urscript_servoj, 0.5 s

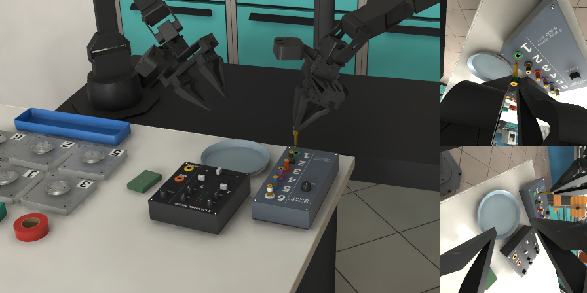R joints 46 0 108 29 36 43, 346 -95 1019, 23 64 -74, 17 72 67, 50. L joints 48 11 92 10 48 -20, 380 76 1003, 23 -45 -86, 89 45 0, 7. Camera 1536 362 1623, -82 -31 -49, -33 94 -5
servoj([0.7965, -0.0068, 1.8865, 0.5033, 0.6277, 0.7453]) # right
rq_move(62) # right
servoj([0.8351, 0.1885, 1.5998, 0.1800, 0.8462, -0.3523]) # left
rq_move(226) # left

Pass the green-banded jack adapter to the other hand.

rq_move(63) # right
servoj([0.8415, 0.1865, 1.6392, 0.1709, 0.7944, -0.3503]) # left
rq_move(255) # left
